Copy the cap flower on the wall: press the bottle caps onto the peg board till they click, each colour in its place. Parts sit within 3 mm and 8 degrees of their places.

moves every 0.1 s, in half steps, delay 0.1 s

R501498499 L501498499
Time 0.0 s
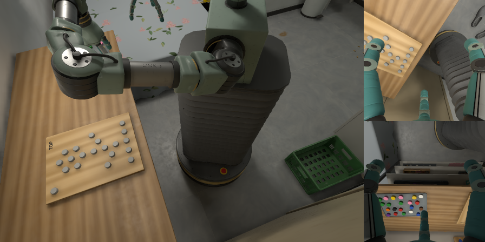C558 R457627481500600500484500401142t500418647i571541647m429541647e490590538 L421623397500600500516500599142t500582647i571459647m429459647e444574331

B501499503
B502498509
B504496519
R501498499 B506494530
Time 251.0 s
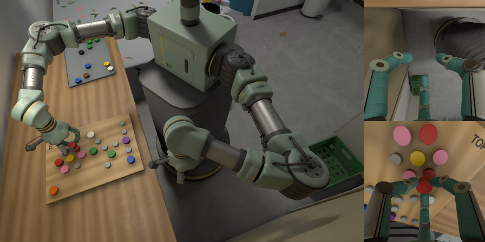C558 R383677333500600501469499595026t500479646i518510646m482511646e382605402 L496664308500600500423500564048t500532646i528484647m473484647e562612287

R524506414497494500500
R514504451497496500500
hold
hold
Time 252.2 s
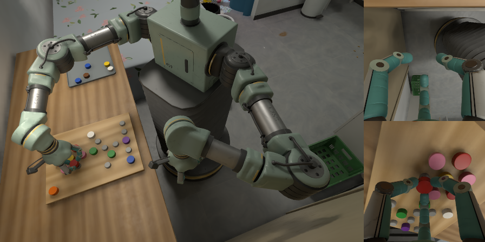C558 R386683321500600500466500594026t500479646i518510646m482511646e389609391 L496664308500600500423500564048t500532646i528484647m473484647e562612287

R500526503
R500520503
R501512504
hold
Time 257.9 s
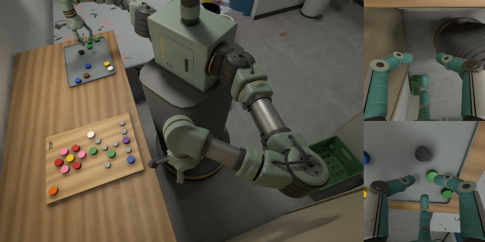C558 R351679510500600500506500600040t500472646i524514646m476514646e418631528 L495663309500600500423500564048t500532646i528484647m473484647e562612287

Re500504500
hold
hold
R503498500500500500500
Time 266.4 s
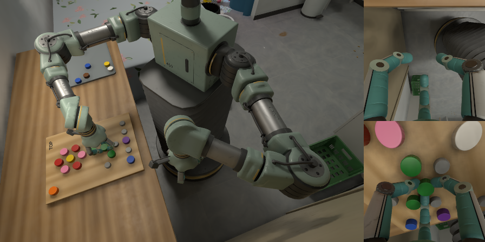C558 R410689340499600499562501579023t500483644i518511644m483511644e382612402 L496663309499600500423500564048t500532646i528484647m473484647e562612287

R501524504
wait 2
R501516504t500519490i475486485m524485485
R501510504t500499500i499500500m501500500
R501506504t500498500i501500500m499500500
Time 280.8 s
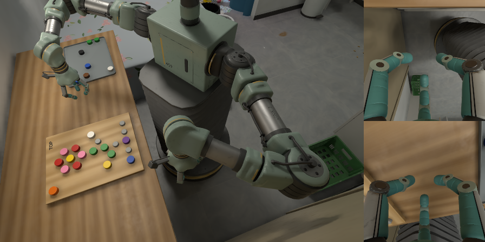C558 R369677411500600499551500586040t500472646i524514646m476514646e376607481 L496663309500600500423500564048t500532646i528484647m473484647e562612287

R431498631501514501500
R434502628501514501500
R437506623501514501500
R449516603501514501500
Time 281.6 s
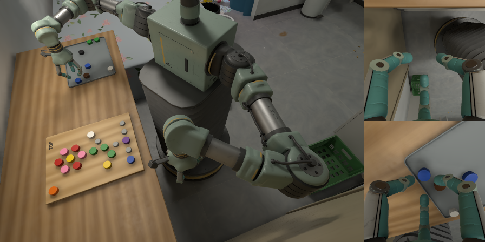C558 R352680442500600500562500579040t500472646i524514646m476514646e387619503 L495663309500600500423500564048t500532646i528484647m473484647e562612287

hold
R503496500500500500500
hold
R503506500
R504524496
R504542496
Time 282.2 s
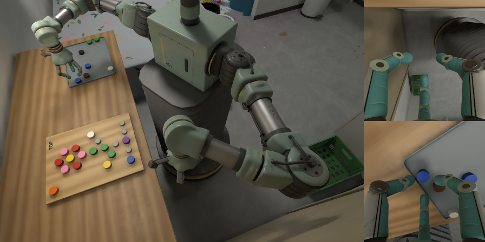C558 R352681442500600500562500579040t500472646i524514646m476514646e387619503 L495663309500600500423500564048t500532646i528484647m473484647e562612287

R504550496
R504544499t500504500i496498500m504498500
R503534500
R503520500t500504500i496498500m504498500
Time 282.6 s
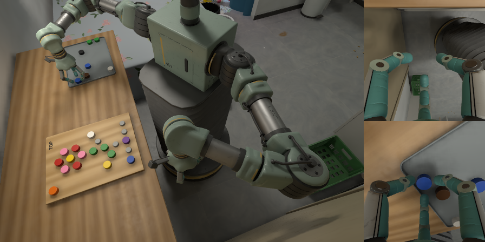C558 R352690442500600500562500579035t500475646i522513646m478513646e387619502 L495663309500600500423500564048t500532646i528484647m473484647e562612287

R503510500t500504500i496497500m504498500
Rt500504500i496497500m504498500
Rt500501500i499499500m501499500
R501496501t500503498i494497497m506497497
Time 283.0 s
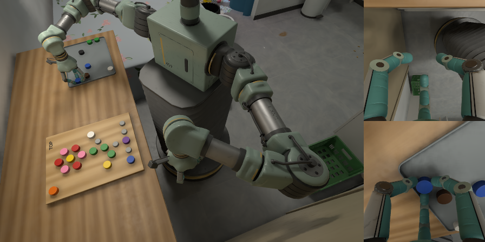C558 R352691442500600500562500579029t500478647i519511647m481511647e386619502 L495663309500600500423500564048t500532646i528484647m473484647e562612287

R501494501t500507497i489494495m511494495
R501482501t500510495i487493493m513492493
R503462500t500510496m512493494
R516440485500502500500i489494494
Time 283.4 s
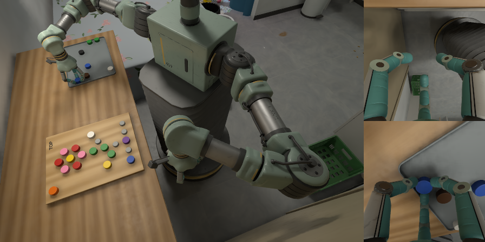C558 R352690442500600500562500579026t500479646i518510646m482511646e386619502 L495663309500600500423500564048t500532646i528484647m473484647e562612287

R537422463500504500500
R561424437500508500500i490494495
R582442415500514500500
R597466401500518500500
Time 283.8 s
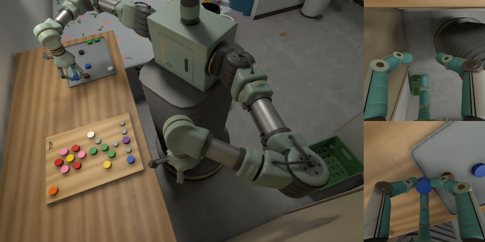C558 R360678433500600500565500576026t500479646i518510645m482511646e385616499 L495663309500600500423500564048t500532646i528484647m473484647e562612287

R604484394500520500500
R607494392500520500500
R607498392500520500500
R607498392499522499500
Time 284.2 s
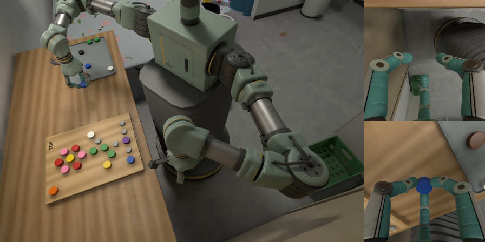C558 R376677416499600500573500569026t500479646i518510645m482511646e377611485 L495663309500600500423500564048t500532646i528484647m473484647e562612287

R607498392499522499500e459472363
R604498392499522499500
R605498393499520499500m511492494
R605498393499520499500
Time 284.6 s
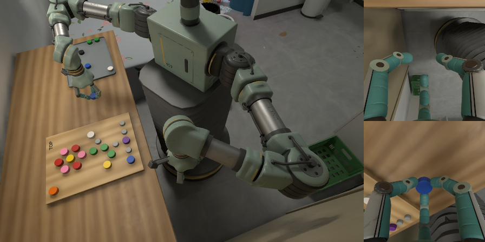C558 R391677400499600501580500561026t500479646i518510645m482511646e372607469 L496664309500600500423500564048t500532646i528484647m473484647e562612287

R604498392499520499500
R604498392499522499500
R605498393499522499500e518502332
R605498393500522500500
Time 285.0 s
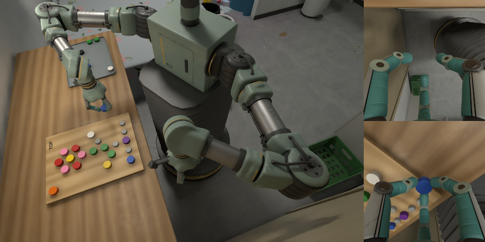C558 R410677379500600501587500550026t500479646i517510645m482510646e370607436 L496663309500600500423500564048t500532646i528484647m473484647e562612287

R604500394500520500500
R591504407500520500500
R575506425497516500500
R550508451497512500500
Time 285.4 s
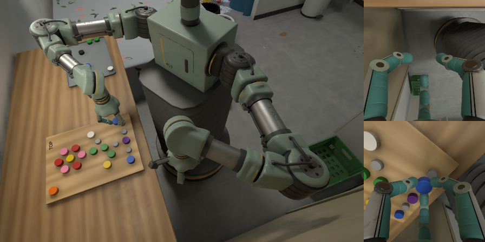C558 R424677365499600501591500541026t500479646i517510645m482510646e375607416 L496664308500600500423500564048t500532646i528484647m473484647e562612287

R528504474
hold
R503498500499500499500
R500498503
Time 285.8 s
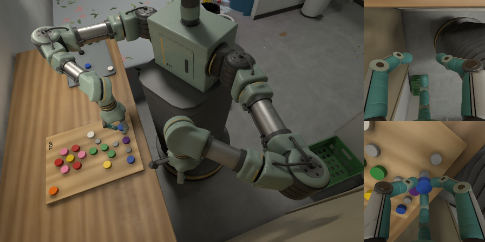C558 R429678360500600500593500537026t500479646i517510645m482510646e379609407 L496664308500600500423500564048t500532646i528484647m473484647e562612287

hold
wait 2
R498498504
R497498506
hold
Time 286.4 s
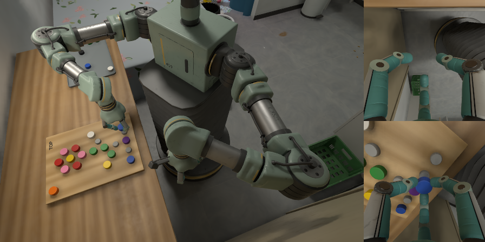C558 R429678360500600500593500537026t500479646i517510645m482510646e379609408 L496664308500600500423500564048t500532646i528484647m473484647e562612287

Ri491493496
hold
hold
R501512501
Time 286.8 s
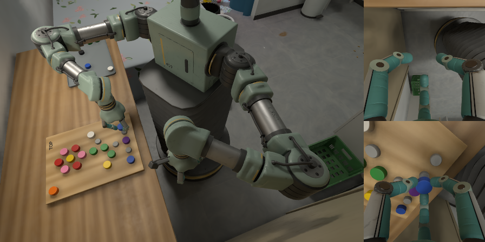C558 R428678360500600500593500538026t500479646i518510646m482510646e378609408 L496664308500600500423500564048t500532646i528484647m473484647e562612287

R503528500
R504538502
R503538500
R501532501
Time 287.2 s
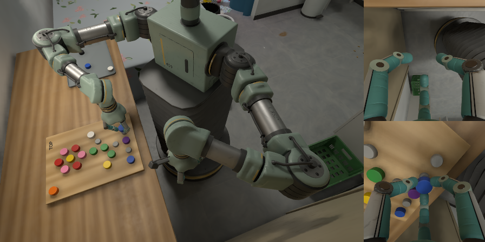C558 R429683360500600500593500537026t500479646i518509646m482510646e379613407 L496664308500600500423500564048t500532646i528484647m473484647e562612287

R500526503i489494495
R500520503
R500512503
hold
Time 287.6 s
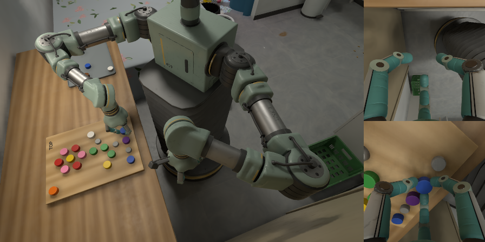C558 R429687360500600500593500538026t500479646i518510646m482510646e379616407 L496664308500600500423500564048t500532646i528484647m473484647e562612287

R500500503
R500500503
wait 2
R500504503t500519490i478487486m522485486
R500508503t500531480i464480471m535478470
R500512503t500536475i459477462m541475461
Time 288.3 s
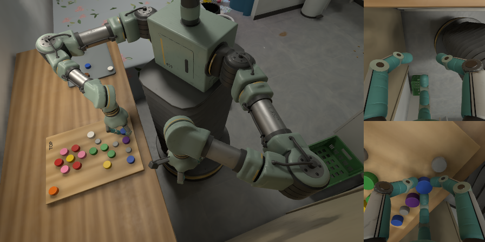C558 R429688360500600500593500538025t500479645i517509645m482510645e379616407 L496664308500600500423500564048t500532646i528484647m473484647e562612287

R500516503t500536475m541475461
R500520503
R500524503
R500524503t500534476
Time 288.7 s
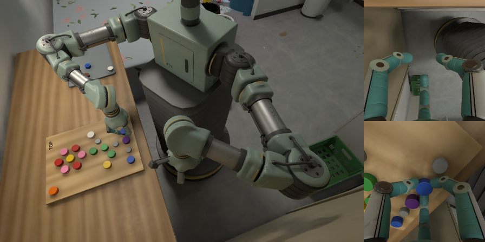C558 R429689360500600499593500537023t500481644i516510644m482510644e378617407 L496663309500600500423500564048t500532646i528484647m473484647e562612287

Rt500534477i460476462m541477462
hold
hold
R500514503t500519490i476486485m524486485
R500508503t500499500i499500500m500499500
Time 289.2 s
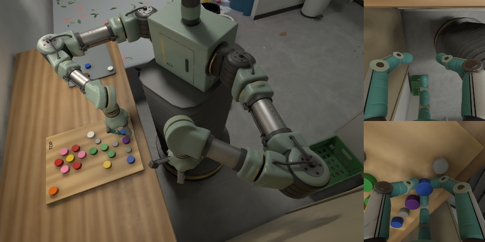C558 R429689360500600499593500537024t500480644i517510644m483510644e378617407 L496664309500600500423500564048t500532646i528484647m473484647e562612287

R500504503t500498500i501500500m499500500
R501502504t500497500i501501500m498501500
R501496504t500497500i502501500m498501500
R501490504t500499500i500500501m500500501
R500472503i501500500m499500500
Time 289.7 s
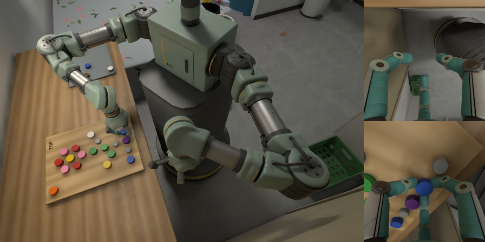C558 R429689360500600500593500538030t500477644i519512644m480511644e379617407 L496664308500600500423500564048t500532646i528484647m473484647e562612287

R495454510t500501500
R479438533500496500500t500501500
R461434564500490500500t500500501i502501500m499501500
R442448593500480500500t500497501i503502501m497502501
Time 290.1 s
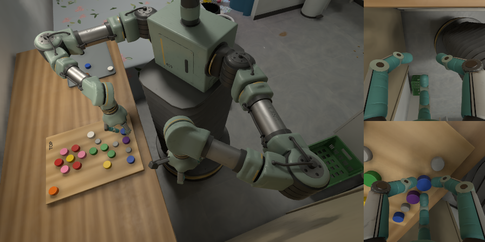C558 R427682362500600500592500538030t500477644i519511644m480511644e376611412 L496664308500600500423500564048t500532646i528484647m473484647e562612287

R431466611500474500500t500496502i504502502m497502502
R425484622500470500500t500496502i504502502m497502502e467478646
R424492624500468500500t500497501e474482659
R424496624500468500500
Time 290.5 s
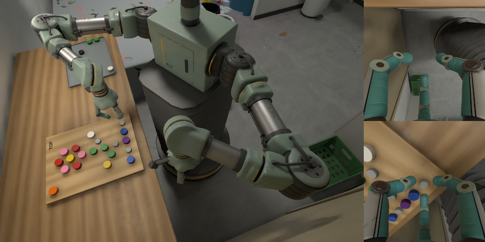C558 R416677379500600500586500551038t500473646i523514646m476513646e370606435 L496663309500600500423500564048t500532646i528484647m473484647e562612287

R424498624501468501500m499501500
R424498624501468501500t500499500
R423498622503466500500
R423498622501466499500
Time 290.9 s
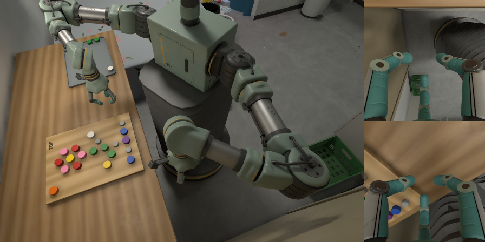C558 R405677397500600499577501564040t500472646i524514646m476514646e370606457 L496663309500600500423500564048t500532646i528484647m473484647e562612287

R425498622501466499500
R425498622500468500500
R425498622501468501500
R424498621501468501500
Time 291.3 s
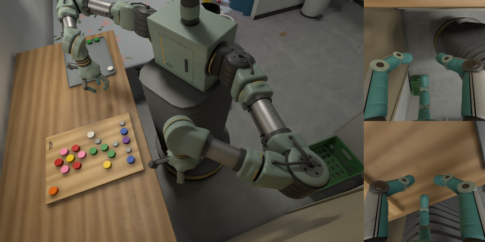C558 R392677417501600500564500577041t500472646i524514646m475514646e377611485 L496663309500600500423500564048t500532646i528484647m473484647e562612287

R424498621501466501500
R424498621501466501500
R424496624501466501500e576558587
R424498624501466501500
